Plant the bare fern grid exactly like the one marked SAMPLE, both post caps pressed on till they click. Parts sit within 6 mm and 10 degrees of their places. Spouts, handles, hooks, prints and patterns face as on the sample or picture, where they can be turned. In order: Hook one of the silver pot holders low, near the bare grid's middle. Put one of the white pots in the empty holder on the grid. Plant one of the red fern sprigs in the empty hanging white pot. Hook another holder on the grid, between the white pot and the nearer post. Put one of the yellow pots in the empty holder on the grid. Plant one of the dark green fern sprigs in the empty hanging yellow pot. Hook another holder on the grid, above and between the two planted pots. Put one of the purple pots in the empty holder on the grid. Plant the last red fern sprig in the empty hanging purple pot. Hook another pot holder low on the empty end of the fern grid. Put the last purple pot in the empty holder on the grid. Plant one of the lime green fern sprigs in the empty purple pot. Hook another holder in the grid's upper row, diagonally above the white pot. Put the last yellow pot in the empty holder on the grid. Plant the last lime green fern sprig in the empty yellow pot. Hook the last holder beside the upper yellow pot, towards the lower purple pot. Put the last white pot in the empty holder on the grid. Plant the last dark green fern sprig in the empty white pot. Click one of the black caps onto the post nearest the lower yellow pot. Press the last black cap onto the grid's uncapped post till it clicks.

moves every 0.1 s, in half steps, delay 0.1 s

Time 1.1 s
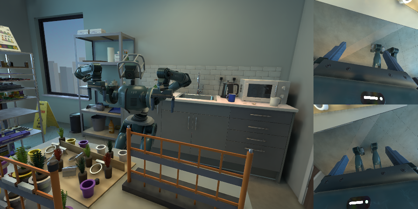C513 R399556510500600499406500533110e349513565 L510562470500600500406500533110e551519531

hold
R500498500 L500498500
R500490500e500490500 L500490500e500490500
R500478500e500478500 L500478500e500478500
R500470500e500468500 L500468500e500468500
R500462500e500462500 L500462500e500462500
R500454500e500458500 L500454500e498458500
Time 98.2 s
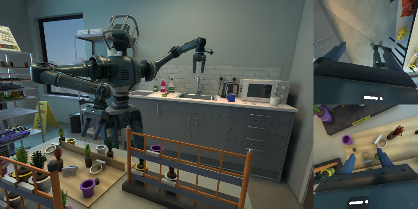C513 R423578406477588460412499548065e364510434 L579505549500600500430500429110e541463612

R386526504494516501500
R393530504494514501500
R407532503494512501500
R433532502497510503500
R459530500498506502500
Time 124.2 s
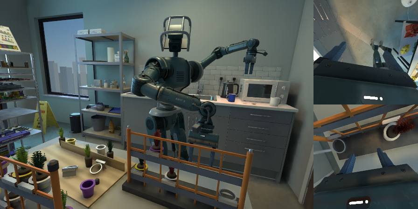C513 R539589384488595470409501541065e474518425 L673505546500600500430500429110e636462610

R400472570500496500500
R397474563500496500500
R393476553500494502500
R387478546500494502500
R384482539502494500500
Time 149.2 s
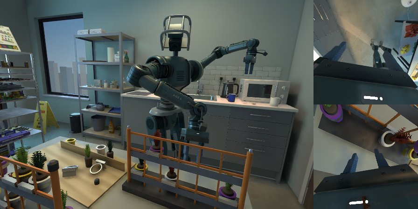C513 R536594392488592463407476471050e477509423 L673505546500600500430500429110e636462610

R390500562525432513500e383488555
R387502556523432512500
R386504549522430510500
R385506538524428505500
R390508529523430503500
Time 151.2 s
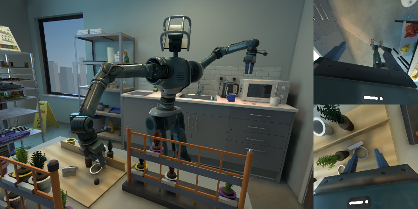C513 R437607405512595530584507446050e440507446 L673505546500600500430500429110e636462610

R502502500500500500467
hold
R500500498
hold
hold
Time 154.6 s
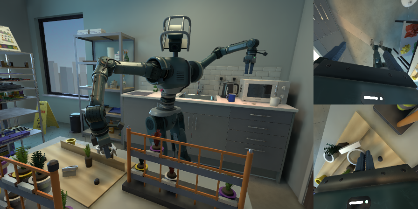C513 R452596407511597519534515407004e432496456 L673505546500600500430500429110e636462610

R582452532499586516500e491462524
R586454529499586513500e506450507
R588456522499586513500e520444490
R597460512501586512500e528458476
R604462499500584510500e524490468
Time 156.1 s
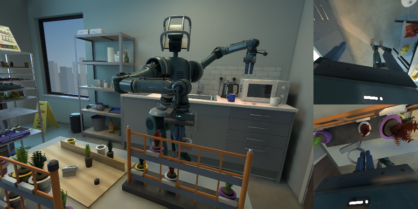C513 R527573386500600500411500546004e467523429 L673505546500600500430500429110e636462610

R511512463496520501500
R501506484498508500500
hold
hold
R500500500
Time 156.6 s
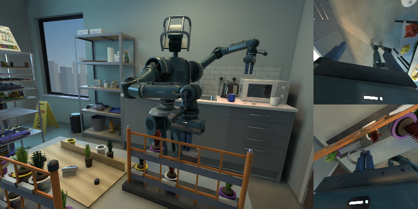C513 R529575380499600499419500558004e471524428 L673505546500600500430500429110e636462610

hold
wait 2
R496504489502496498500
R490508480504494497500
R490508480
R492508483
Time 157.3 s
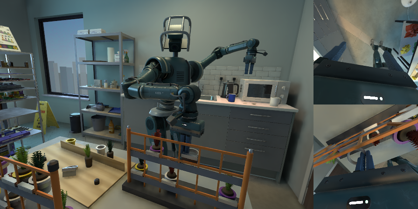C513 R528577377500600501417500556004e472524427 L673505546500600500430500429110e636462610

R496508491
R499508496
R500512498
R500516498
R498514500
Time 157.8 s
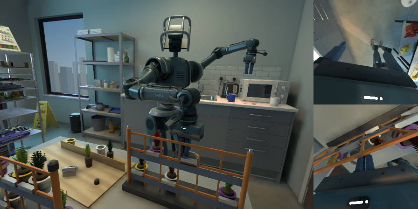C513 R527579375500600501417500556004e473525427 L673505546500600500430500429110e636462610

R498510500
hold
hold
hold
R500500500500500500512
hold
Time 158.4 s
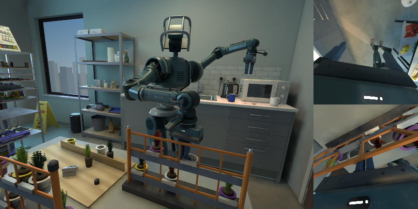C513 R527581375500600501417500556004e473526428 L673505546500600500430500429110e636462610

hold
hold
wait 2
R500480500500500500540
R498462502500502500540
R492460518500506500540
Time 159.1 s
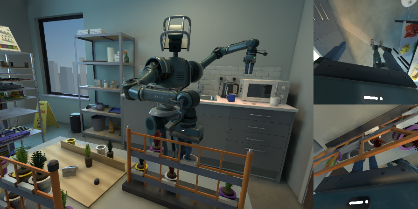C513 R527580375500600501417500556019e473525427 L673505546500600500430500429110e636462610

R480468543502510500537
R465476569504518497500
R452482590504526497500
R439488599504532499500
R428492597506536499500
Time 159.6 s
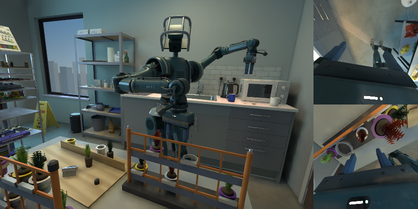C513 R518571392502600502427500569065e452513435 L673505546500600500430500429110e636462610

R419498589508540498500
R408502579508544498500e435378571
R397506563508548498500e454390573
R389510548508550500500e466408573
R387514534511552502500
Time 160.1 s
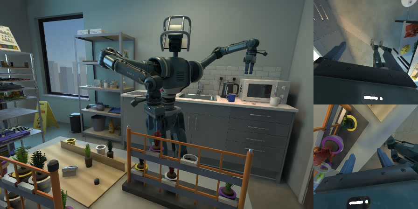C513 R496571412504600505456497590065e438488450 L673505546500600500430500429110e636462610

R385514524509552502500
R381514519509552502500
R383516518509552502500
R383518517509552504500
R382518515509552506500
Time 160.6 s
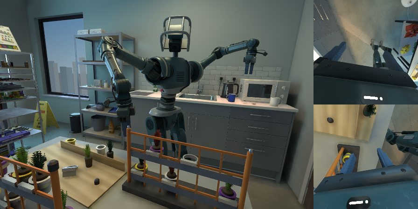C513 R464575419507599511505489599065e434473465 L673505546500600500430500429110e636462610

R382518515510552508500
R382518515510552508500
R383520518512552508500
R386522522512552508500
R387524526510550510500
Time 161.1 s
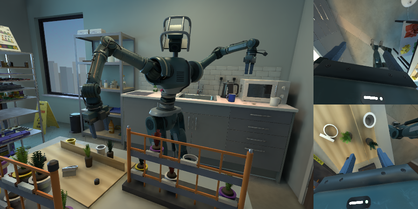C513 R431580424509598517553481583065e432474468 L673505546500600500430500429110e636462610

R386526532510550510500
R392528541511550512500
R393530547511550512500e484548501
R397530554509550514500e472558524
R403530563507550515500e470560541
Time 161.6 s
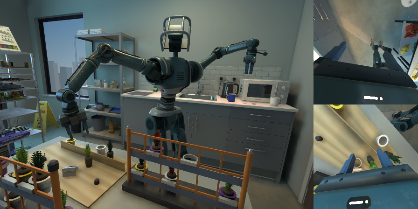C513 R398589435510597523589481541065e427488468 L673505546500600500430500429110e636462610

R409530574506548517500e469560556
R419530580504546518500e471558567
R432528586502544518500e477546574
R448526583497538517500e482530571
R465524565497528513500
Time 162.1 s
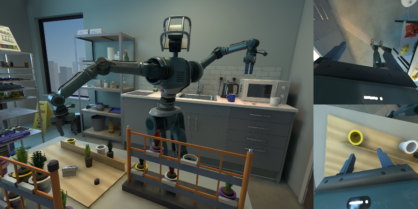C513 R376597457506597523600495497065e420502486 L673505546500600500430500429110e636463609

R480520543498518509500
R492512518
R499502504
hold
hold
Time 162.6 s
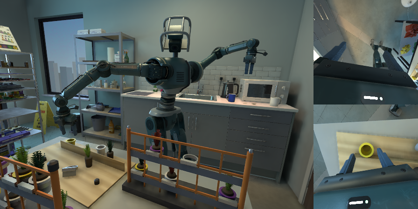C513 R372601465503598521599500486065e420503490 L673505546500600500430500429110e636463609

hold
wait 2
R500518502e499518506 Le500500502
R501536504500500502500e498540511
R501544504e502542508
R501540504e504540507
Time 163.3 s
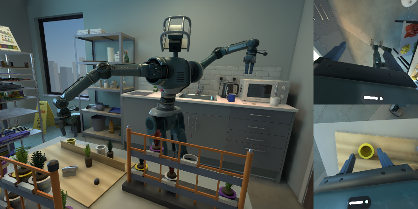C513 R372604465502598521599500486065e420507491 L673505546500600500430500429110e636462610

R500530500e503538505
R500520500e503528504
R500510500
hold
hold
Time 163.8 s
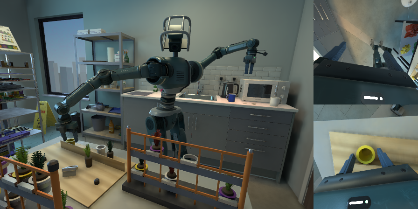C513 R373612466502598521599501486065e420515492 L673505546500600500430500429110e636462610

R500500500500500500484
hold
hold
hold
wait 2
R501478506500500500496
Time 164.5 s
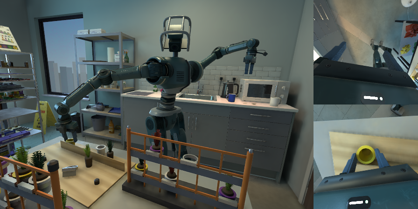C513 R373612466502598521599501486052e420515492 L673505546500600500430500429110e636462610

R506456509502498500500
R522446499507488492500
R538446478513478485500
R547452461514472481500
R553456450512468479500
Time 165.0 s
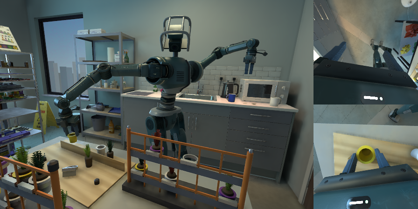C513 R378600463506596528600495497052e420504491 L673505546500600500430500429110e636462610

R563456440508462478500
R575456431504458479500
R585458429500454480500
R593460429496452480500
R599460436492452481500
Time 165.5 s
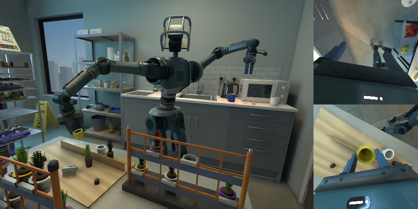C513 R396589447511593535592477531052e421498484 L673505546500600500430500429110e636462610

R603460444488452484500
R606460451485452485500
R609462455483450485500
R610466458483450487500
R611470462483450489500e501498496
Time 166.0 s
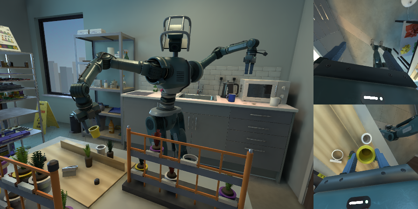C513 R425577432509595529563472573052e422491483 L673505546500600500430500429110e636462610

R615474465484450491500e501508487
R618478467482450494500e505510474
R618482469483448495500e508512461
R619484471485448495500
R618486469485448495500
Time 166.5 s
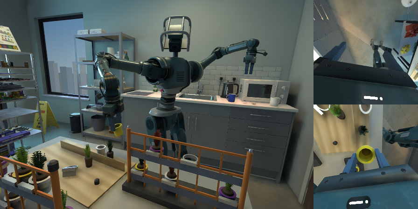C513 R457570422504599516519484597052e423492477 L673505546500600500430500429110e636462610

R618486469483448497500
R618486467484448501500
R615486465484448503500
R614488460484446503500
R612488452485446505500
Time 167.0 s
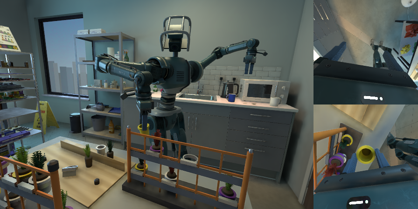C513 R493566412499600500464499593052e435499452 L673505546500600500430500429110e636462610

R608488440485448507500
R602488429486448509500
R593490417486448511500
R585492407484450512500e590524440
R572498403486454511500e588512451
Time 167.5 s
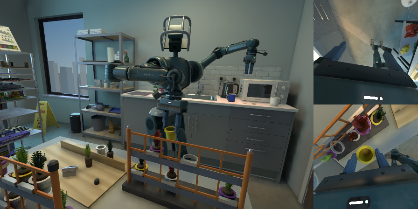C513 R521563393493599485423504564052e459508431 L673505546500600500430500429110e636462610

R558502408488460513500
R538508427490472510500
R517512447493482506500
R504508472496492503500
hold
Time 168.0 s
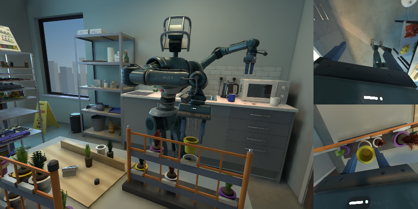C513 R532564374490596475408501540052e472510425 L674505546500600500430500429110e636463610

hold
hold
hold
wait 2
R499516496502500498500
R498530492504500497500
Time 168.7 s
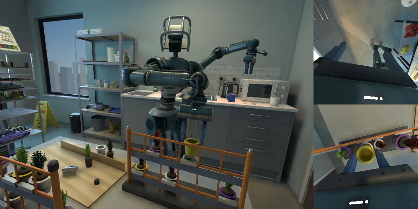C513 R532565373490596475408501539052e473510425 L673505546500600500430500429110e636463610

R499536494
R500538498
R500536500
R500532500
R500524500
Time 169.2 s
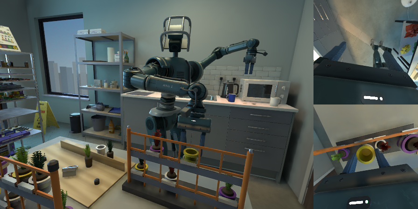C513 R532574372491597476408501539052e474513425 L673505546500600500430500429110e636463610

R498518500
hold
R500502498
hold
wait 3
R500500500500498500512
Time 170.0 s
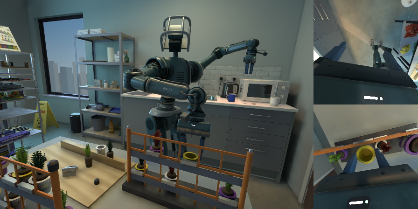C513 R532578372491597476408501539052e474514425 L673505546500600500430500429110e636463610

hold
hold
hold
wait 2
R500488500
R498476502500502500500
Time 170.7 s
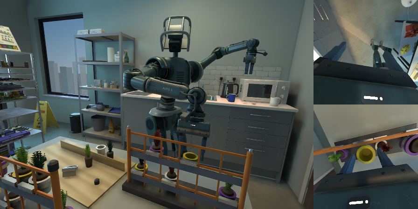C513 R532577372491597476408501538064e474514425 L673505546500600500430500429110e636463610

R491468516500504500500
R481470535500508500500
R462476563502516502500
R442486586503522504500
R426496593503524505500
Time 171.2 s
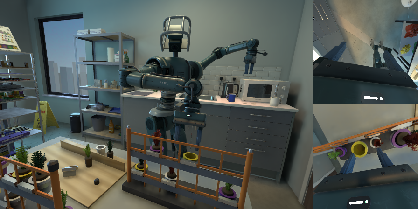C513 R526570382488597477412500547064e463511429 L673505546500600500430500429110e636463610

R415502593502526508500
R404508586502526508500
R395512575502528508500
R388516562500530508500
R384518549498530509500
